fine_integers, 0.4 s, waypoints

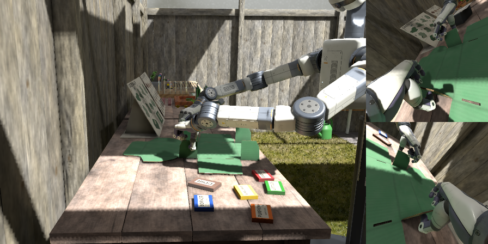R 703 -146 57, 24 25 -94, 65 68 34, 31, tips 16 15 107, 16 79 107, 6 43 74, -10 40 66, -21 39 60. L 728 87 57, 18 -29 -94, -50 79 -34, 30, tips 16 -16 107, 16 -78 107, 6 -44 74, -10 -41 67, -21 -39 60. Base. Camera 789 1378 428, -4 -98 -21, -100 4 0
70346,-14561,5704,11108,27577,4847,3072,1552,1530,10742,1583,7855,10749,586,4349,7427,-977,4033,6570,-2128,3885,5974,72752,8656,5715,-8379,28859,-5038,3020,1586,-1563,10697,1612,-7790,10736,619,-4375,7421,-960,-4050,6657,-2097,-3880,5997,0,0,0

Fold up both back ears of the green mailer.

70400,-14063,5360,11129,27586,4837,2976,1551,1532,10640,1578,7866,10753,587,4348,7458,-988,4004,6613,-2103,3921,5951,72142,2892,3326,-8200,28399,-6301,2976,1688,-1618,10646,1612,-7835,10767,646,-4370,7451,-964,-4043,6646,-2102,-3868,5950,-4,2,1
